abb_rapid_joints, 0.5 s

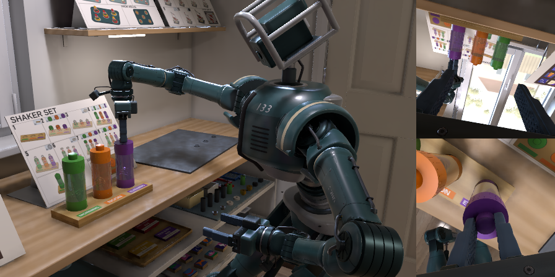R joints 101 55 -85 101 99 -102 49, 452 -272 190, 1 0 -100, -4 -100 0, 24. L joints 45 71 -124 139 -98 -54 -55, 253 109 52, 69 -72 1, 72 69 -1, 78. Torso joints 275. Base. Camera 530 1021 558, -26 -93 -28, -96 26 1
T_ROB_R: MoveAbsJ [100.8,55.5,-84.7,101.4,98.6,-102.3,49.2], vmax, fine, tool0;
T_ROB_R: g_MoveTo 23.9;
T_ROB_L: MoveAbsJ [45.4,71.3,-124.1,139.4,-98.4,-53.6,-55.2], vmax, fine, tool0;
T_ROB_L: g_MoveTo 78.5;
Set_torso [275.3];
Set_base [0.0,0.0,0.0];

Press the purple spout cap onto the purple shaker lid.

T_ROB_R: MoveAbsJ [101.3,55.1,-84.2,100.6,99.4,-103.7,49.1], vmax, fine, tool0;
T_ROB_R: g_MoveTo 0.0;
T_ROB_L: MoveAbsJ [45.5,71.4,-124.1,139.5,-98.3,-53.5,-55.2], vmax, fine, tool0;
